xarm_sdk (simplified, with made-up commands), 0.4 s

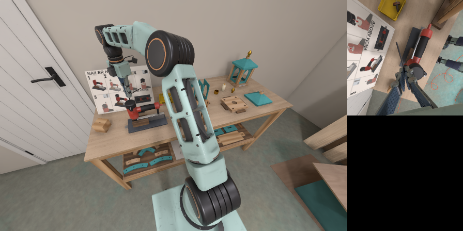R 591 196 228, 0 0 -100, -82 -57 0, 3. Base. Camera -3 111 619, 66 -20 -72, -30 -96 0
arm.set_servo_cartesian([590.9, 196.2, 228.2, 179.9, -0.2, -55.3])
arm.set_gripper_position(18)
base.move(0.0, 0.0, 0.0)

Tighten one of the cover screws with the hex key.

arm.set_servo_cartesian([593.1, 199.3, 227.6, 179.9, -0.1, -2.4])
arm.set_gripper_position(0)
base.move(0.0, 0.1, 0.0)
